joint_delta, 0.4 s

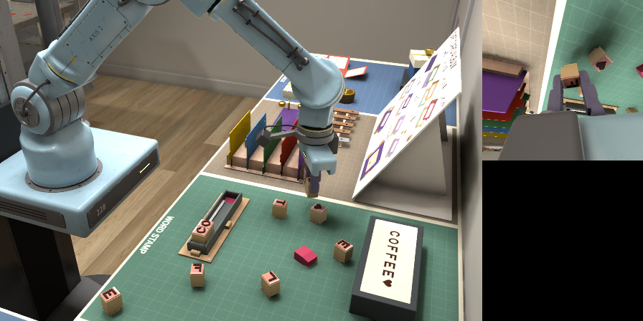R joints 5 41 17 93 -29 56 -27, 611 53 58, 0 0 -100, 48 -88 0, 23. Torso joints 462. Camera 761 -715 563, -31 80 -52, 93 36 0

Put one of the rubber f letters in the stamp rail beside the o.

R652411588657471441199477
